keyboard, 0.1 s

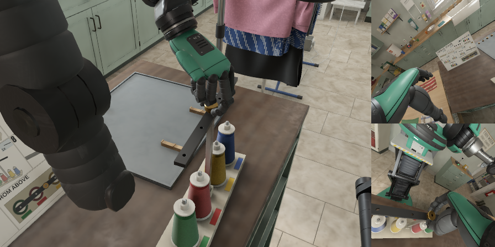R 44 342 492, 3 100 0, 71 -2 -70, 18, tips 16 29 124, 24 62 126, 6 63 126, -10 40 64, -22 39 58. L -79 57 76, 0 100 -1, 94 0 -34, 96, tips 15 12 123, 21 -106 124, 4 -106 125, -13 -107 122, -28 -104 102. Base. Camera 621, -1 62 79, 100 1 0

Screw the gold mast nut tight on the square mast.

R> d1 e6 x15 thumb 0 -3 1 ring 0 0 -2
